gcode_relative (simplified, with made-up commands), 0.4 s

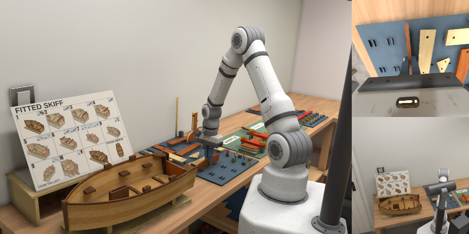R 395 -294 50, 0 0 -100, 94 -33 0, 6. Camera 46 1097 698, 33 -89 -30, -93 -36 4

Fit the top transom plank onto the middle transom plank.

G91 G1 X6.9 Y30.1 Z40.5 A-0.1 B0.0 C13.2 S0.4
